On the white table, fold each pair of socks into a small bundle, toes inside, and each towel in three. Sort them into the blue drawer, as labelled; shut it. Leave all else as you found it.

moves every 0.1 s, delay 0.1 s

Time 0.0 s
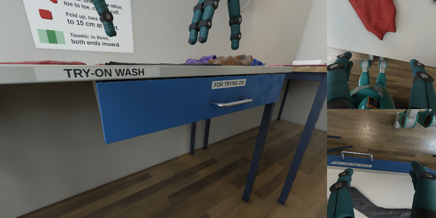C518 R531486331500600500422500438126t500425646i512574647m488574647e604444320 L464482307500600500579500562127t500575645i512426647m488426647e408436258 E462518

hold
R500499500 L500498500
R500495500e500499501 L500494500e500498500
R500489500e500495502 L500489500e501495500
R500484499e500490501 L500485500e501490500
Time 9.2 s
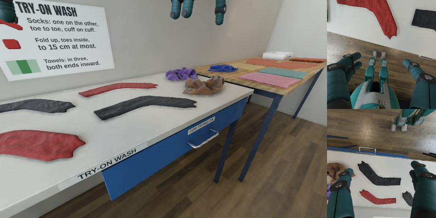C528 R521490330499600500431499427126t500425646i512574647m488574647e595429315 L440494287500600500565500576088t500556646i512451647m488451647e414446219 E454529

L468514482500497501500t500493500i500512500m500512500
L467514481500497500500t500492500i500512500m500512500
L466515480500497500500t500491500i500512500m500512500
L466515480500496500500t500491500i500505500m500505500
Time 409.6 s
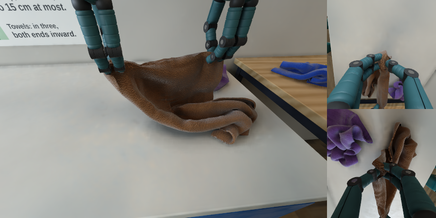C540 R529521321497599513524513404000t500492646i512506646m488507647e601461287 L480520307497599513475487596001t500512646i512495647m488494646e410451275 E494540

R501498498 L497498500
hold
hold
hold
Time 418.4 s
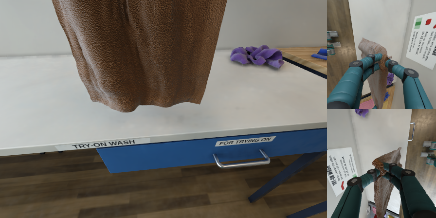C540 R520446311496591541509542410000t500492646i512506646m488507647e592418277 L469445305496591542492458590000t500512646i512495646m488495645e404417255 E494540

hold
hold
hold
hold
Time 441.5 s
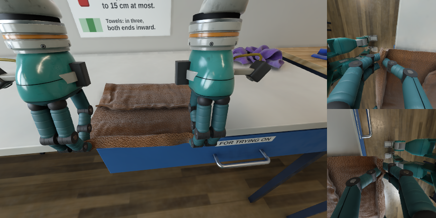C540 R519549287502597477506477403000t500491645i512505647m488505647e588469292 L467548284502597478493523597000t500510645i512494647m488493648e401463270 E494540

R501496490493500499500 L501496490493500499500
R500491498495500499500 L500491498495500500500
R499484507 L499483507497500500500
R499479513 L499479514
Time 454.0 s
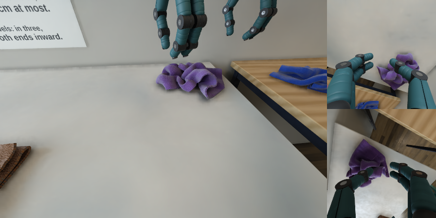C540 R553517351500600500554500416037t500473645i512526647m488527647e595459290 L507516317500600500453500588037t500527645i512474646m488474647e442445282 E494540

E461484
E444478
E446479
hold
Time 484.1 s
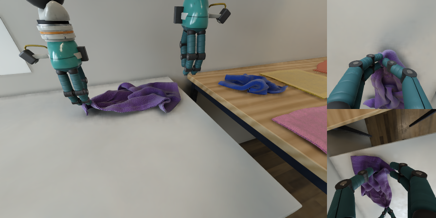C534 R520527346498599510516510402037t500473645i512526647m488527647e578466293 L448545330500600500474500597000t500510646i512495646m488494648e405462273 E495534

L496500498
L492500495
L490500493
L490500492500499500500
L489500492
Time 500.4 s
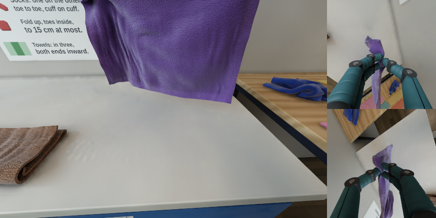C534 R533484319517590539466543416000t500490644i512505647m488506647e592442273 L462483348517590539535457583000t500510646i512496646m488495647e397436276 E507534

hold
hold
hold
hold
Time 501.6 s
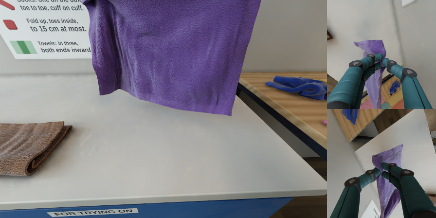C534 R533484319516591539466542416000t500490644i512505647m488506647e592441272 L463483348516591539535458584000t500510646i512496646m488495647e397435275 E507534

R504500497500503500500 L506500503501502501500
R509499493501505500500 L513499505501505501500
R511499491501506500500 L517499506501506501500
R511499492501506500500e507492493 L517499507502506501500
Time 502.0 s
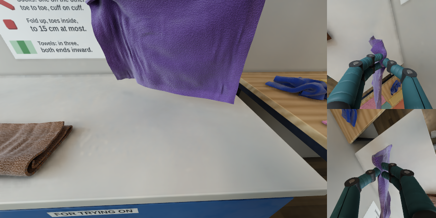C534 R535484317518590539462543418000t500490644i512505647m488506647e594441270 L466483350517590539539457582000t500510646i512496646m488495647e400435278 E507534

R510499492501506500500e507489492 L516499507502506501500
R510498491501507500500e506489492 L516499506502507501500
R510500491500507500500e506494495 L517500506502507502500
R510499492500507500500e506496495 L517499507502507502500
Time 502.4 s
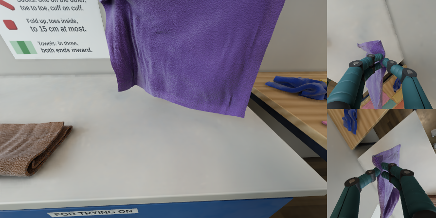C534 R539483313522590538454544423000t500490644i512505647m488506647e597437267 L473483352520590539548456576000t500510646i512496646m488495647e406436281 E507534

R510500492500507500500e506495495 L518500507502507501500
R509498491501507500500e505491493 L519498507502507501500
R509500491501507500500e505492493 L519500507502507502500
R508499491501508500500e504491493 L520498507502507502500
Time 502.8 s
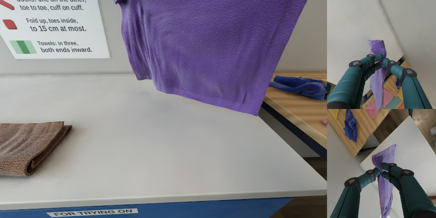C534 R544483310525590536446544428000t500490644i512505647m488506647e599434265 L482482355521589539557456570000t500510646i512496646m488495647e412436285 E507534

R507500491501508500500 L521499507502508501500
R507500491501508500500 L521501506502508501500
R506499491501509500500e501494496 L522500507503508502500
R504499490501509500500e499490496 L523499507503509502500
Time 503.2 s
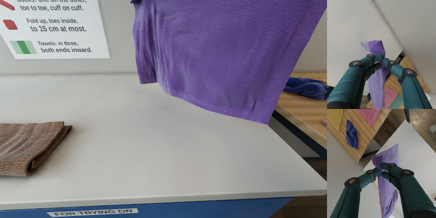C534 R547483305530589534437545437000t500490644i512505647m488506647e600432263 L492482359524589540566455560000t500510646i512496646m488496647e420438288 E507534

R503500490501510500500e497488496 L525500506504510502500
R502501490501511500500e496490497 L525502506504510502500
R501499491502511500500e495488496 L526499507505511502500
R501501490502511500500e494487496 L528500507506512502500
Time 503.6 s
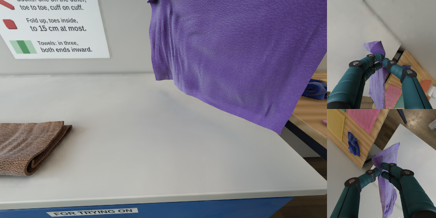C534 R548483301534588532429546448000t500490644i512505647m488506646e599427261 L502482361527587541575454548000t500510646i512496646m488496647e429439290 E507534

R501502490502512500500e494490498 L529503507506512502500
R501501490502512500500e494493499 L529501507506512502500m500520489
R500501491502512500500e493491498 L530501507506513502500
R500503491502513500500e492488497 L531503506506513502500
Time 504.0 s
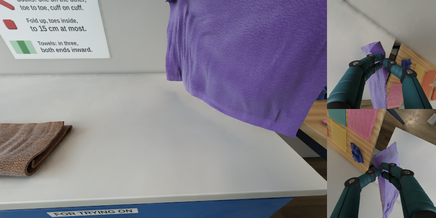C534 R549483297540588528421548462000t500490644i512505647m488506646e596423260 L514483364532585543583454530000t500510646i512496646m488496647e439442292 E507534

R501502491502513500500e492490498 L531503505507513502500
R501503492502513500500 L531504504507513502500
R500504493502514500500 L532504503507514502500
R498506494502514500500 L534506502507514501500
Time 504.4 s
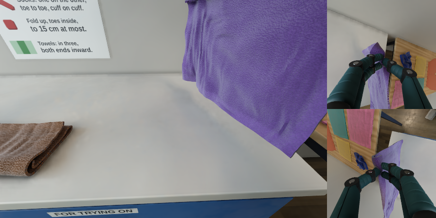C534 R549485293544587522415549480000t500490644i512505647m488506646e593420260 L528484366538582544589454508000t500510646i512496646m488496647e450445293 E507534

R495511495502514499500 L534511502507515500500
R492516495502514499500 L531516501507514500500
R489518497502511499500 L517519501505511500500
R486519499501507500500 L502519500502507500500
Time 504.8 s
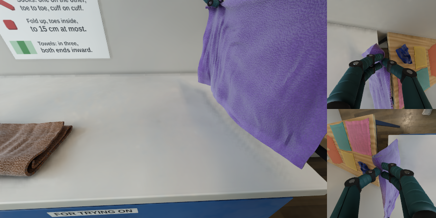C534 R547490291549586515413550500000t500490644i512505647m488506646e586422265 L542489367547578542588456484000t500510646i512496646m488496647e458451293 E507534

R479522499499503500500 L486522500499503499500
R474524499 L475523500498501499500
R471525499498500500500 L468525500497500500500
R471524499e471512513 L468524499496500500500
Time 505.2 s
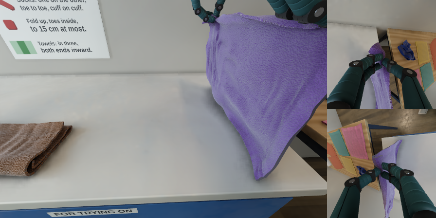C534 R537500291550586512414550503000t500490644i512505647m488506646e576428272 L535499367549578539587455481000t500510646i512496646m488496647e448456295 E507534

R473524499498500501500e473512511 L471524499496500501500
R475523499498499502500 L475522499497500501500
R476523499 L476524499497500501500
R476522499499500502500 L476522500497499501500
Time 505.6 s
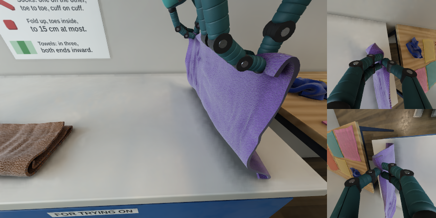C534 R526510290549587510413549501000t500490644i512505647m488506646e564434276 L523509366548580536588455484000t500510646i512496646m488496647e438461295 E507534

R476521499498500502500 L476521500497499502500
R477521499 L477521499497500502500
R478521499499500502500 L477521499497500501500
R478520499499500502500 L477520500497500501500
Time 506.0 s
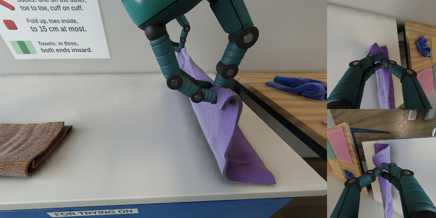C534 R515520290548588508412548500000t500490644i512505647m488506646e555441279 L513519366546583532589456486000t500510646i512496646m488496647e431465295 E507534

R478519499499500502500 L478519500497499502500
R478518499499500502500 L479518499
R479517499498500502500 L479517499497500502500
R479517499498499503500e483512500 L479517500497500503500
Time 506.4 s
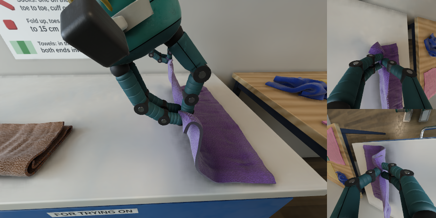C534 R506528290545589506411545500000t500490644i512505647m488506646e547448280 L503527366544585530590457489000t500510646i512496646m488496647e426469294 E507534

R480517499499499504500 L479516500497499503500
R481516499499500504500 L480516499497499503500
R481515499498500503500 L481515499497499503500
R481514500499500503500 L482515500497499503500
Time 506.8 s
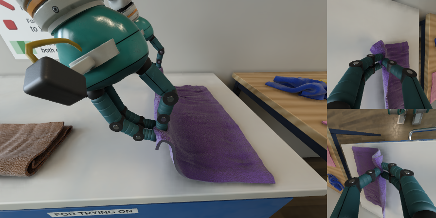C534 R497535289541591504409541498000t500490644i512505647m488506646e540454280 L494534365540588526591460492000t500510646i512496646m488496647e423471293 E507534

R482513500499500503500 L482513500497499503500
R482512499499500503500e491516500 L482513500497499503500
R483511499499500503500e491515499 L482511499498500503500
R483511499499500503500 L483510499498500503500
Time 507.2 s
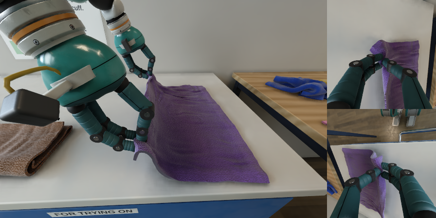C534 R489541289537593502407537497000t500490644i512505647m488506646e535460279 L486540365536590523593464495000t500510646i512496646m488496647e420473293 E507534

R483508500499500503500 L484506500498499503500
R484509499499500504500 L484509499497499503500
R484508499500500504500 L484509500497500504500
R484507499500500504500 L484507500497500504500
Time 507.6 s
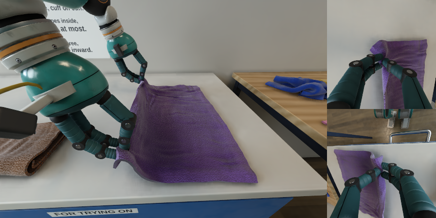C534 R482545289533594501406533497000t500490644i512505647m488506646e531464278 L479544365532593520595468497000t500510646i512496646m488496647e419474292 E507534

R484506499500500504500 L484506500497499504500
R484506499500500504500 L484506500497499504500
R484505499500500504500 L484505500497499504500
R486505500500500504500 L485505499498499504500
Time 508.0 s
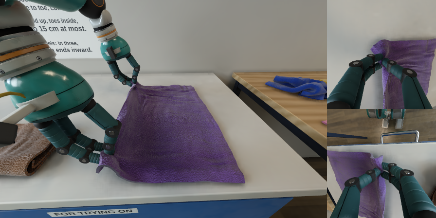C534 R475547288527596501404527497000t500490644i512505647m488506646e527467276 L472546365526595516596473499000t500510646i512496646m488496647e419475292 E507534

R491503500 L491503500
R497501500500500501500 L497501500
hold
hold
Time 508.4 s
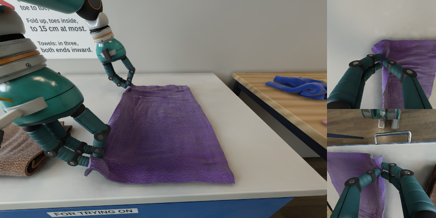C534 R471548288525597501403525497000t500490644i512505647m488506646e526468276 L469547365524596515597476500000t500510646i512496646m488496647e419475292 E507534

hold
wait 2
L501500500
hold
hold
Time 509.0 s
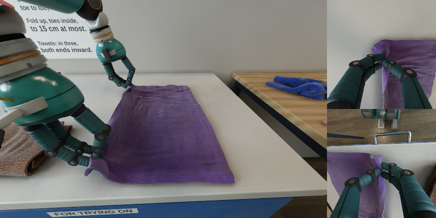C534 R471548288524597501403524497000t500490644i512505647m488506646e526468276 L469547365524596515597476500000t500510646i512496646m488496647e419475292 E507534

hold
E494503
E477511
E461519
E459519
hold
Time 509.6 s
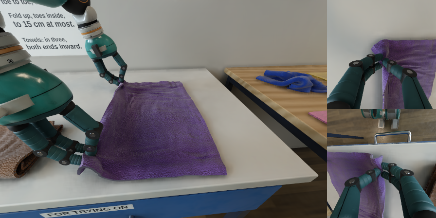C537 R466547285524597503404524487000t500490644i512505647m488506646e522467278 L455546361522596517597476510000t500510646i512496646m488496647e413474284 E501537

hold
hold
hold
hold
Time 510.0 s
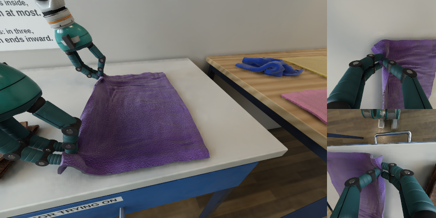C539 R462547283524597505405524480000t500490644i512505647m488506646e518467280 L446546358521596519596476517000t500510646i512496646m488496647e409473278 E497539

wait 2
R499502499499500503500 L499502500498500502500
R497504499499500506500 L498504500497500505500
R496507499498500508500 L497506500497500507500
R495508499498500509500e511502506 L495507500496499509500
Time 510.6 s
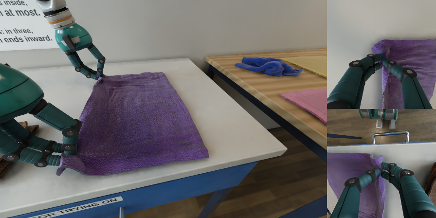C539 R461548283518598504404519480000t500490644i512505647m488506646e521468282 L446547358516597516597481517000t500510646i512496646m488496647e413473279 E497539

R495508499498500510500 L495508499496499510500
R495508499498500510500 L496507500496499509500
R496508499498500508500 L496508499496499508500
R497505500498500506500 L497506499497499506500
